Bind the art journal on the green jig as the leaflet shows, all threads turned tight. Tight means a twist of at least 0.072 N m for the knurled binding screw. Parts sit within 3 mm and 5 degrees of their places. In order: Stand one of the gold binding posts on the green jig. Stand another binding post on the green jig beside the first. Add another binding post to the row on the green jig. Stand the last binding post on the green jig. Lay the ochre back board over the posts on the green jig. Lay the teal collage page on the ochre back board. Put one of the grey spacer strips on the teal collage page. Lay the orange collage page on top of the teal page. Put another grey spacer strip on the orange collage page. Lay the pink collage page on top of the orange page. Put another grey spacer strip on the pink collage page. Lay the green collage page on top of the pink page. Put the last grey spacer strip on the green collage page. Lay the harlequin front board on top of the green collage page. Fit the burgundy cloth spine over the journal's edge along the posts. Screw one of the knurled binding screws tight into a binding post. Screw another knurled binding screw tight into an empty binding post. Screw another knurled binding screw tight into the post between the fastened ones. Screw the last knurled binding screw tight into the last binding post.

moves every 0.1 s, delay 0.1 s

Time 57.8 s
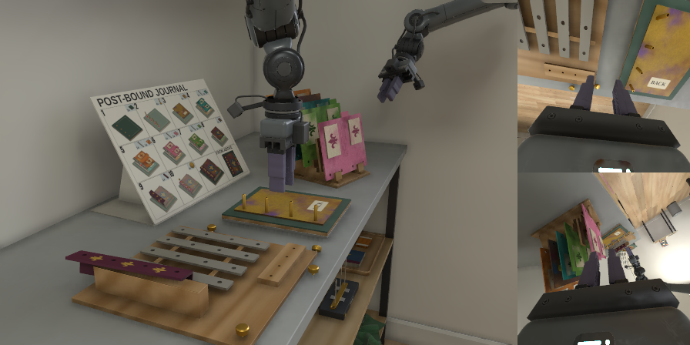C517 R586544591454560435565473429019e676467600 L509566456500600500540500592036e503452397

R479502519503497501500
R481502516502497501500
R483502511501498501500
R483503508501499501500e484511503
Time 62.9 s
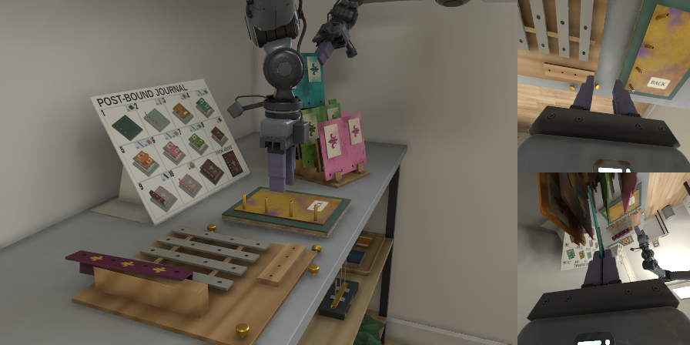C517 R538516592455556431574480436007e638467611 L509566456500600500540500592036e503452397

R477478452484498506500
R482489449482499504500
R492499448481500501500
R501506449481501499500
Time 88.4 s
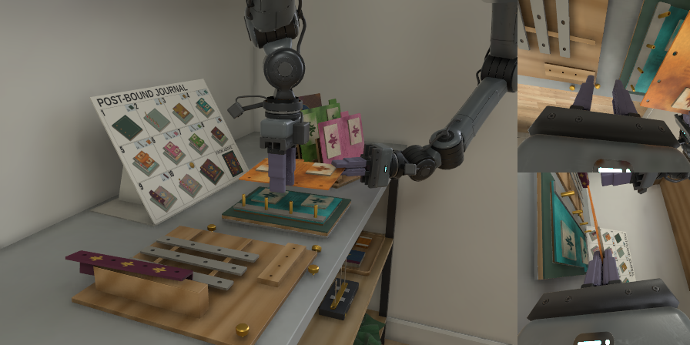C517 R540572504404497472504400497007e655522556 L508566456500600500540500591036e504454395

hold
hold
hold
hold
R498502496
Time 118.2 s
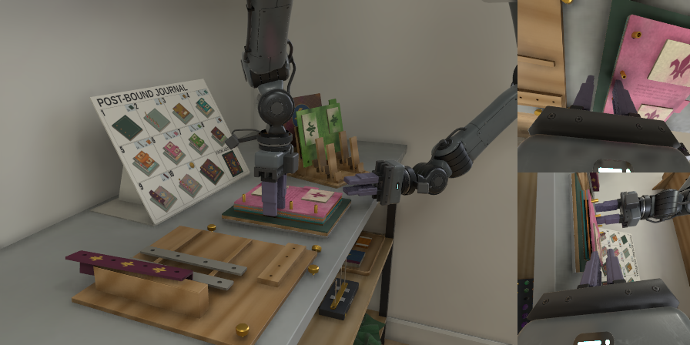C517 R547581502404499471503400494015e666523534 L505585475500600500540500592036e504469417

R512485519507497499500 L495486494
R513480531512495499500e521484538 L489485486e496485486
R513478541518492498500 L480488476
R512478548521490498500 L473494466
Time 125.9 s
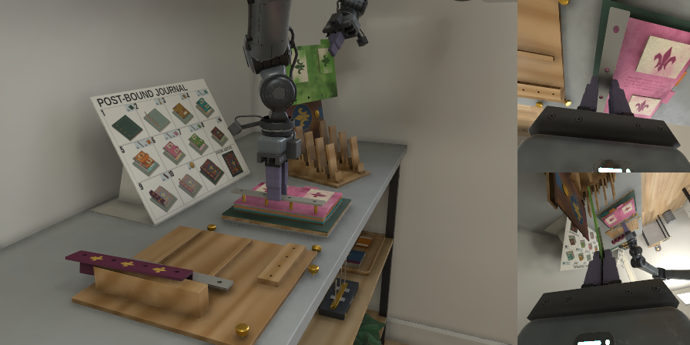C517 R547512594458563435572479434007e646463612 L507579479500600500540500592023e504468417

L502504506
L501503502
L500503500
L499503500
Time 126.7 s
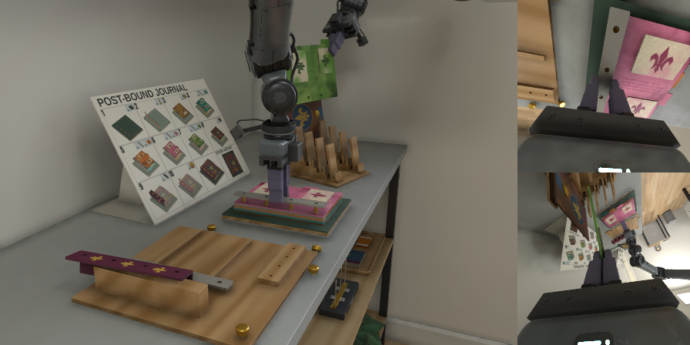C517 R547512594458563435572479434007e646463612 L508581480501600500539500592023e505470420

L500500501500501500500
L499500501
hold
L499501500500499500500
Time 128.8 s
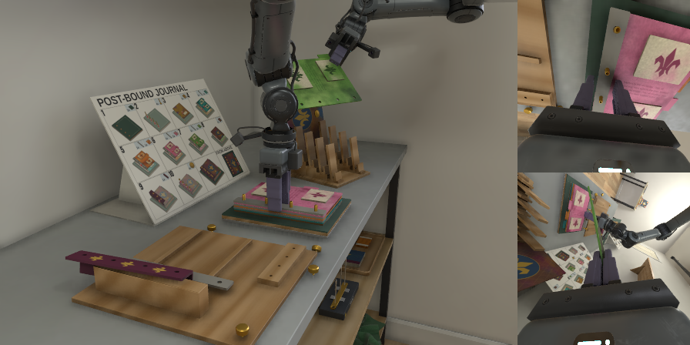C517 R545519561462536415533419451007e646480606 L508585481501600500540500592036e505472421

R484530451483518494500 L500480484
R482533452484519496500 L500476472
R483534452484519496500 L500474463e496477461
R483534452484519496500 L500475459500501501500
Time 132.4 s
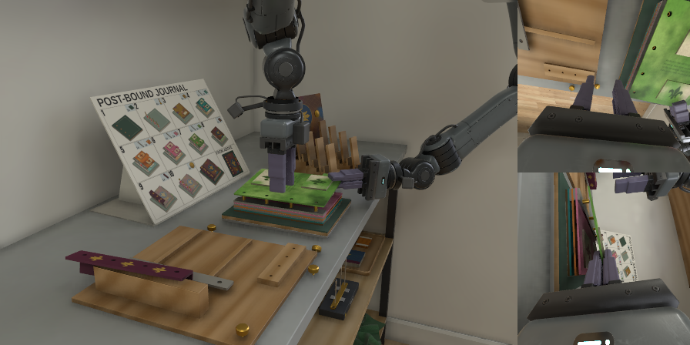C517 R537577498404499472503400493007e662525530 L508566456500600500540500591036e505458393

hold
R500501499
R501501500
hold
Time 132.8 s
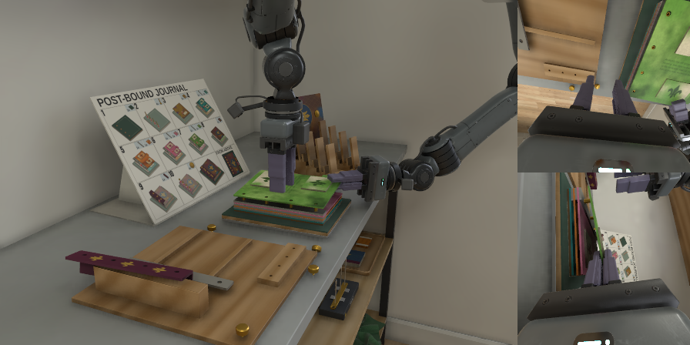C517 R537577498404499472503400493007e661525530 L508566456500600500540500591036e505458393

hold
R499500501
hold
R499500500
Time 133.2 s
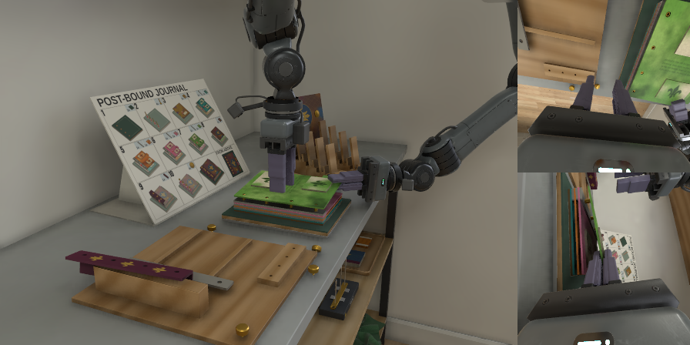C517 R537578498404499472503400493007e661525530 L508566456500600500540500591036e505458393

hold
R500501500500500501500
R501503500
R500504500
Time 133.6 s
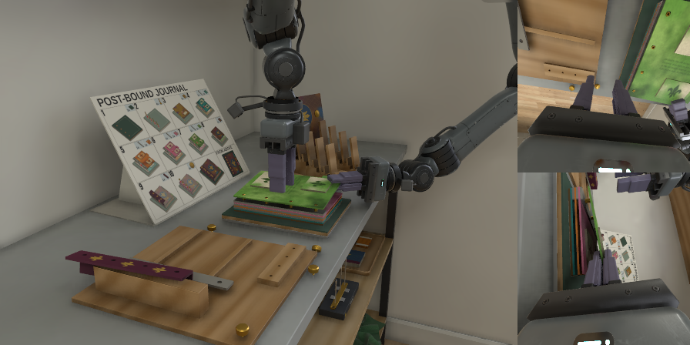C517 R537578498404499472503400493007e661525530 L508566456500600500540500591036e505458393

hold
R500501500
hold
hold
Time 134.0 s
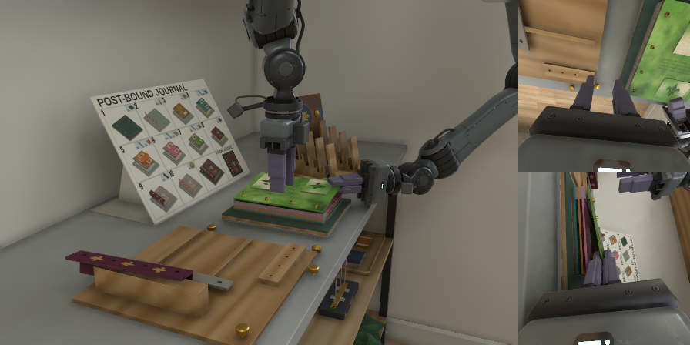C517 R537579498404498472504400493007e660525530 L508566456500600500540500591036e505458393

hold
L499504506
L498508513
L497514521
L496519527
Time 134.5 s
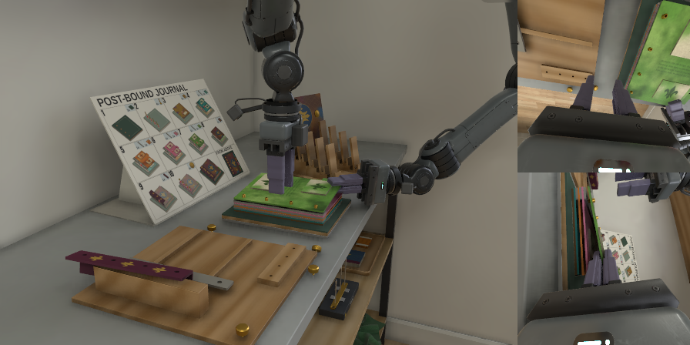C517 R537579498404498472504400493007e660525530 L508568459500600500540500591036e504459396

L496521530
L496519529
L496515522
L497511515
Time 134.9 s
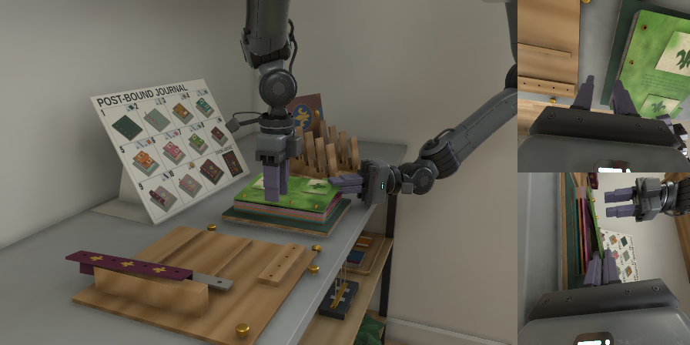C517 R537579499404498472504400493007e660525530 L506577471500600500540500591036e504466410

L499509507
L500508502
L500507500
R500499500500500500510 L500506500
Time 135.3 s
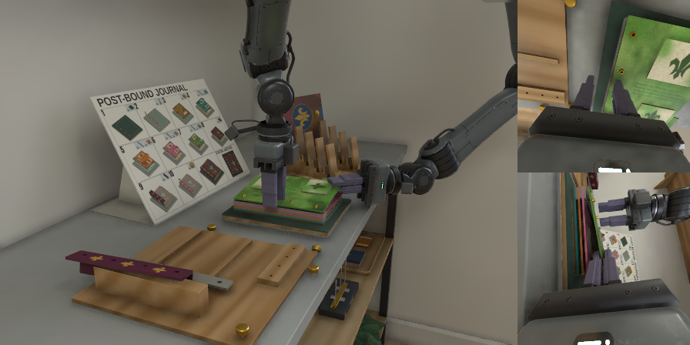C517 R537579498404498472504400493007e660525530 L505581475500600500540500591036e504469415

R500499500500500500506
R500500500
hold
hold
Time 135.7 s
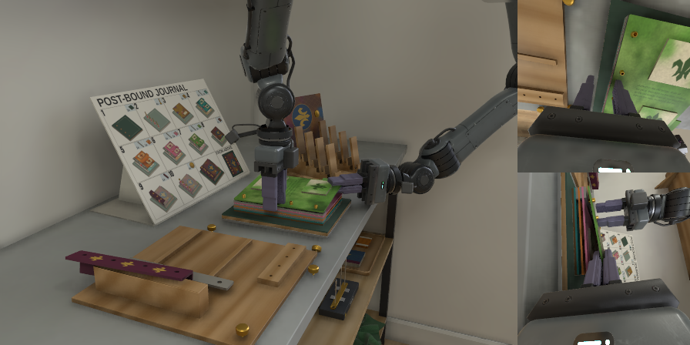C517 R537579498404499472503400493014e660525530 L505583475500600500540500591036e504470415

hold
R501500500
R509500502
R517500505 L500501500
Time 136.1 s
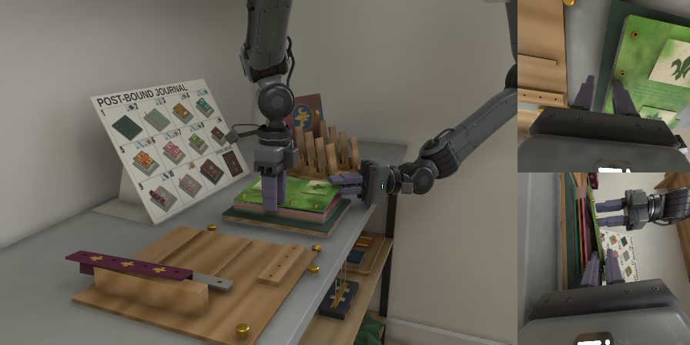C517 R537579498404498472504400493013e660525530 L505583475500600500540500591036e504470415

R520500506e515495509
R518500505e513495509
R514500504e511495505 L500501500
R511500503e508496502 L500503500
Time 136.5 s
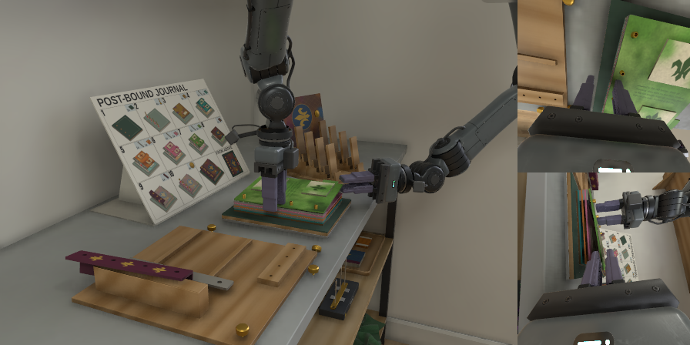C517 R545579501404499472504400493013e666523533 L505583475500600500540500591036e505470415

R506500502e505498501
Re501500500
hold
hold
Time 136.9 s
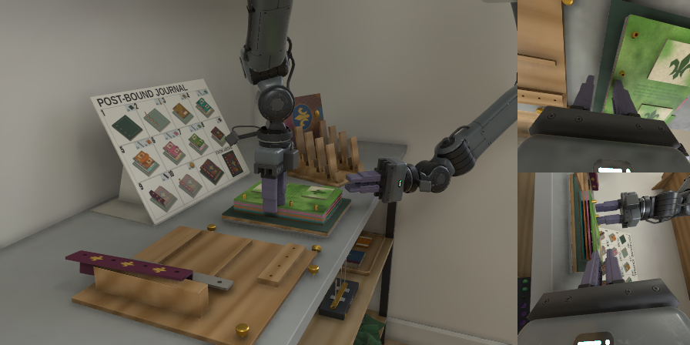C517 R548579502404498472504400493013e668522534 L505583475500600500540500591036e505470415

R504495504501499500500 L499496499
R509489509503499499506 L498492497500500500495
R516482520507497499500 L493489492
R519476531510496499500 L486489484
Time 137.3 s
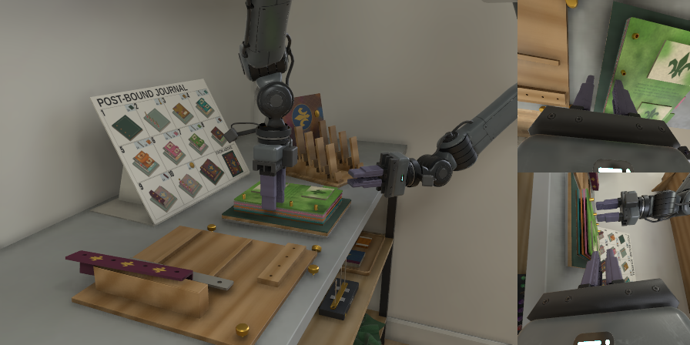C517 R550576504404500470503401490013e671521536 L505581474500600500540500591036e504469414

R519473542514494498500 L476492474e498486478
R519472547517492498500 L469496465
R517473550518491498500 L464499460
R515474551519490499500 L463501457
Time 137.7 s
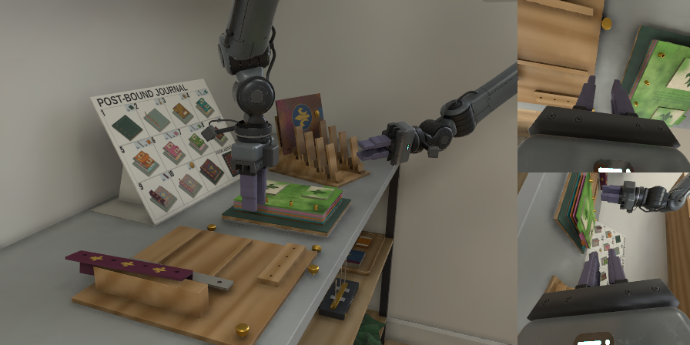C517 R559564524408511462502406467019e683510554 L493578461500600500540500591031e504464405

R509477553520489500500 L462502456
R504479556521488500500 L462502456
R501481557521486500500 L462502456
R499483557522484500500 L463502457
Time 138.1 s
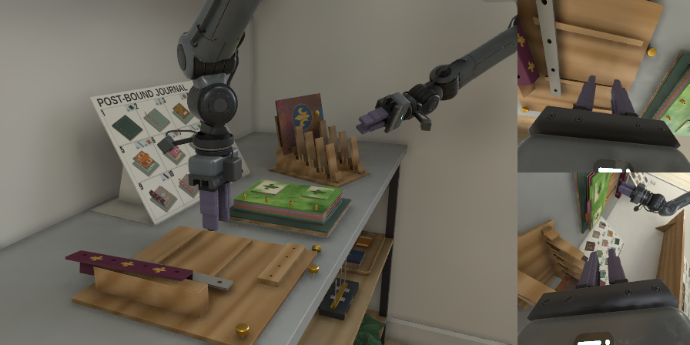C517 R563554548416526452510420440019e685492579 L476579441500600500540500591031e506461394

R498484558522483501500 L466501461e502496492
R498484558520483502500 L470501467e500497498
R496485557519482502500 L479501476
R494487555519481502500 L487500485
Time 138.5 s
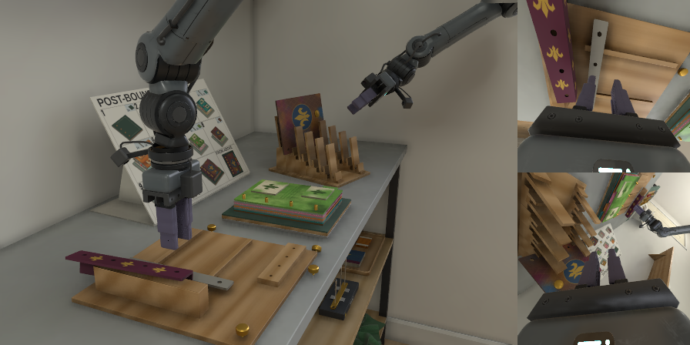C517 R562547574430541442530444423019e675474599 L462580425500600500540500591031e506460390

R492491546515484502500 L494500493
R490496534511487502500 L498500497
R490499527509488501500
R488500527509489501500 L500500500
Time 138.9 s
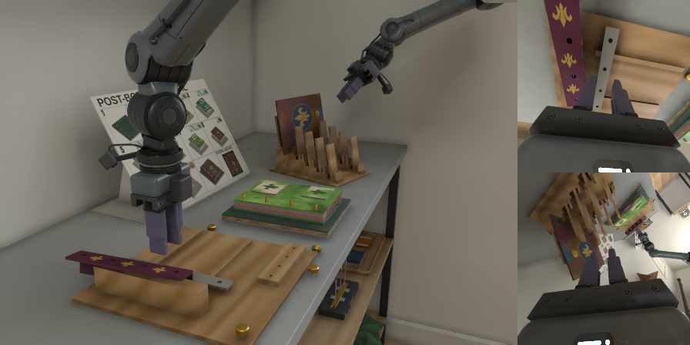C517 R558543593442552437550462422019e662469606 L460580422500600500540500591031e506461390

R486501526509488502500
R485502524508488502500
R484502524508488501500
R486502521507490501500
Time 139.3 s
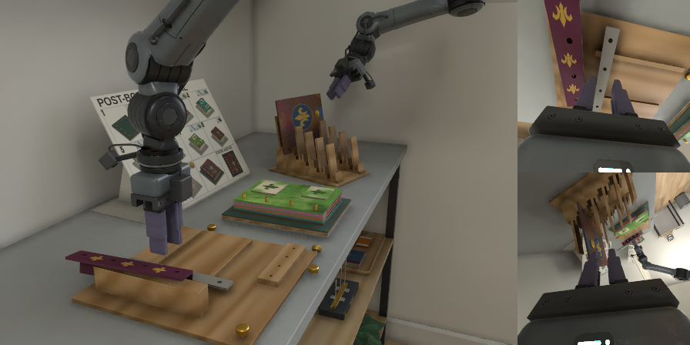C517 R552544604452559435564473428019e646474608 L460580422500600500540500591031e506461390

R488501517506492501500
R493502510504495500500
hold
hold
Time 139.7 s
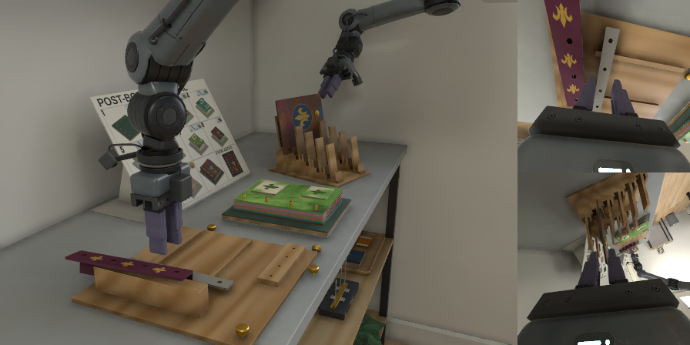C517 R548544611458563435572479433019e629473609 L460580422500600500540500591031e506461390

hold
hold
R496498496e501496502 L496504502500500500505
R493496492500499500500e501495502 L492509503
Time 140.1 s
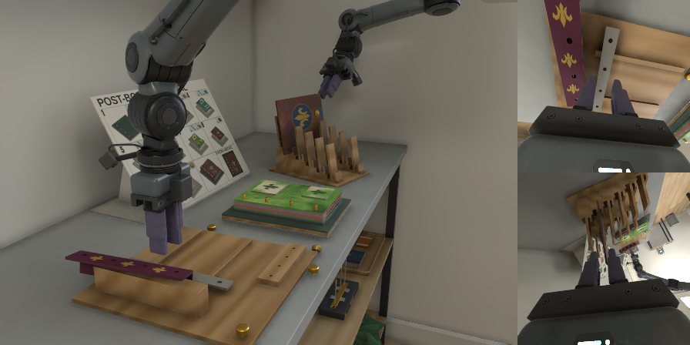C517 R548544610458563435572479433019e629473609 L460580422500600500540500591031e506461390

R491495492e500498501 L488514506
R491497491 L484518507
R492502490 L486515507
R493507490 L491511504
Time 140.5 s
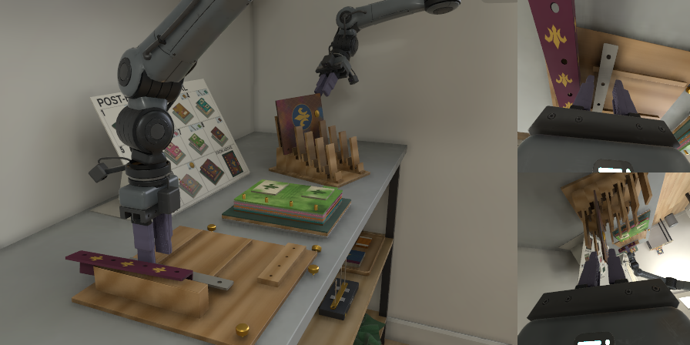C517 R544543606458563435572479434019e629472610 L454587425500600500540500591036e505467399

R493509490 L495510501500500500500
R495508491 L498510501500500500478
R496507494
R497505495 L500502500
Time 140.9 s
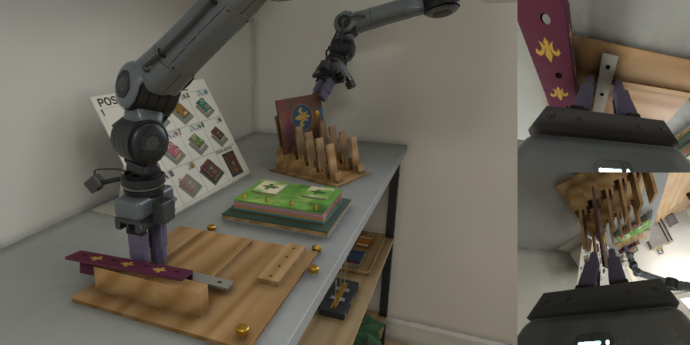C517 R541547602458563435572479434019e628475608 L453591425501600500540500591036e506472406

R497502497
R499501499 L500500500
hold
R500500500500500500481
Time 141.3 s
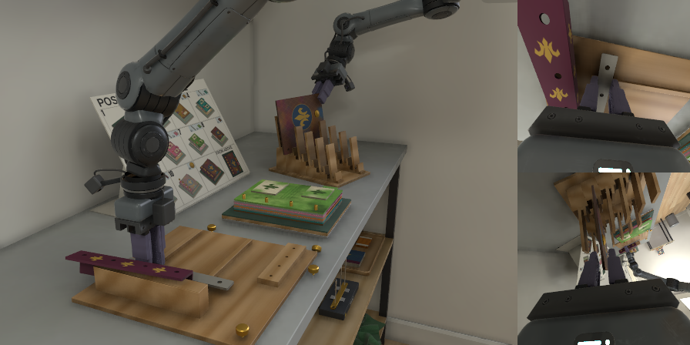C517 R540547601458563435572479434019e628475608 L452591425500600500540500591023e506472406

hold
hold
hold
hold
hold
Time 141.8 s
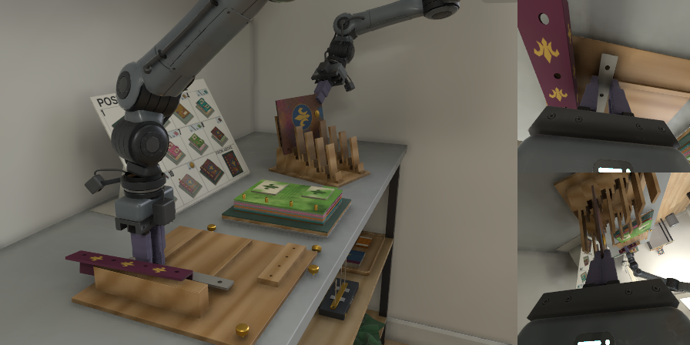C517 R540547601458563435572479434004e628475608 L452591425500600500540500591023e506472406

hold
hold
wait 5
R500495501 L500497500
R499488502 L501493501
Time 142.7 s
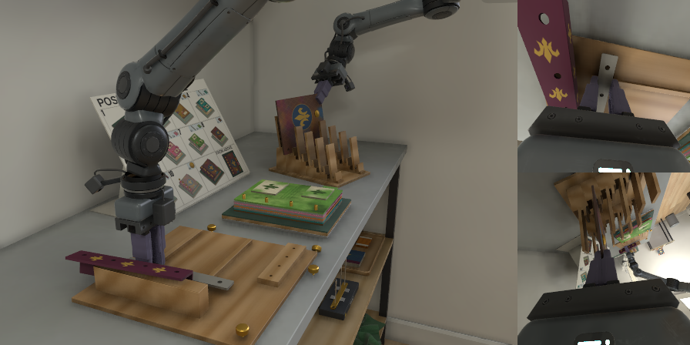C517 R540547601458563435572479434003e628475608 L452591425500600500540500591023e506472406

R496475504 L503489504
R493462505e502479507 L507486509
R492450508e502469510 L515486519
R491442509e500465509 L522487529
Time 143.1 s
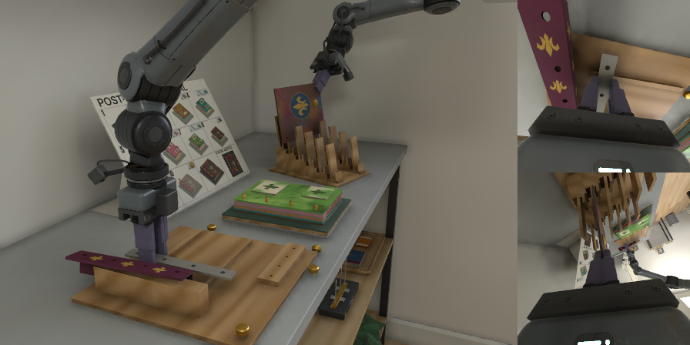C517 R539537602458563435572479434003e629470610 L454586427500600500540500591023e505468402

R491442509e498465507 L529489537
R492447507e497469505 L533490543
R494462505e496477503 L535492545
R496476503e497484502 L535492545
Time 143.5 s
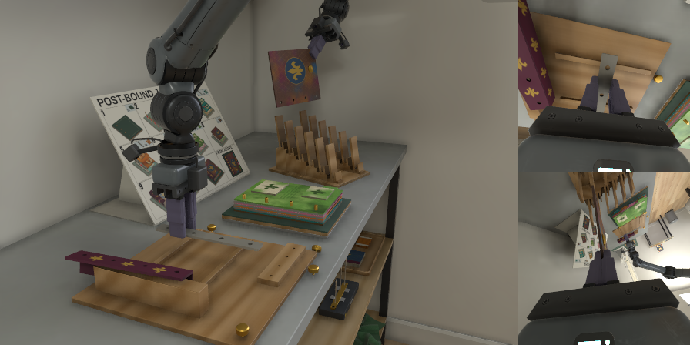C517 R535512606458563435572479434003e628455613 L466581443500600500540500591023e504464401

R498489501e499493500 L535492544
Re500498500 L535492544
L534493543
L532495541
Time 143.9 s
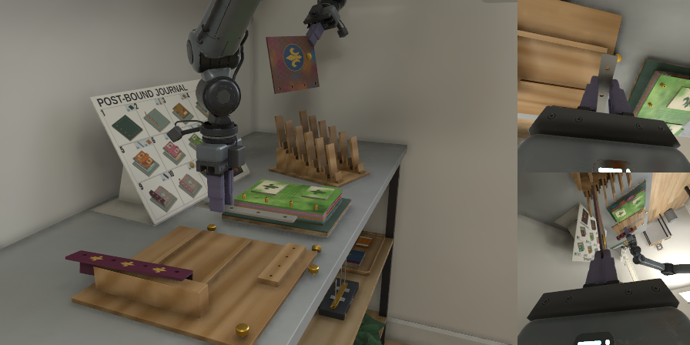C517 R534506607459563435572479434003e627451614 L481578463500600500540500591023e503463408

L526499533
L519503525
L510505516
L505505508
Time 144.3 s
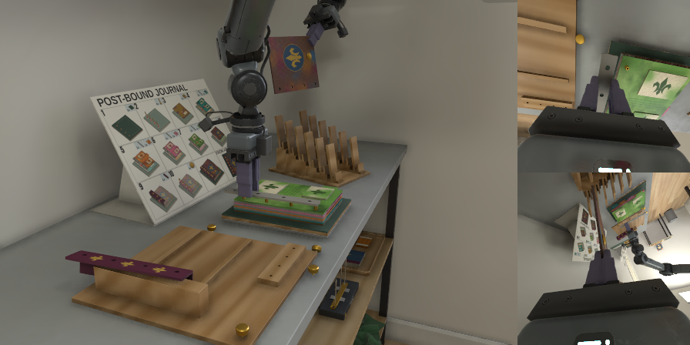C517 R534506607459563435572479434003e627451614 L493577478500600500540500591023e503466418

L502503503
hold
L499500500
hold
